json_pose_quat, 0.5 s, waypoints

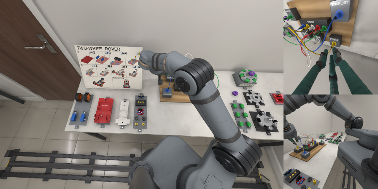R 448 461 150, 64 -5 -77, -76 5 -64, 20. Base. Camera -17 216 779, 31 34 -89, 74 -68 0
{"arm": {"position": [0.448, 0.461, 0.150], "rotation": [0.230, -0.642, 0.686, -0.253], "gripper": 0.020}, "base": [0.000, 0.000, 0.000]}

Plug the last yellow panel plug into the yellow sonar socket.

{"arm": {"position": [0.363, 0.408, 0.209], "rotation": [0.226, -0.641, 0.688, -0.255], "gripper": 0.060}}
